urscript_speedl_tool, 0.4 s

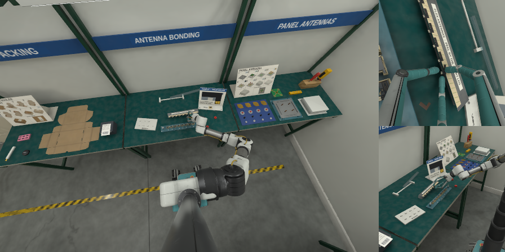R -5 1132 641, -36 72 60, 61 -31 73, 16, tips 0 -14 199, 12 7 200, -12 7 199. Base. Camera 1161, 0 91 41, 100 0 0

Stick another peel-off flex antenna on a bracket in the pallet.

speedl(in_tool([0.009, -0.011, -0.001, 0.19, -0.11, 0.43]), a=5)
rq_move(233)
set_thumb([0.000, 0.000, 0.000])
set_index([0.000, 0.000, 0.000])
set_middle([0.000, 0.000, 0.000])
set_base([0.000, 0.000, 0.000])
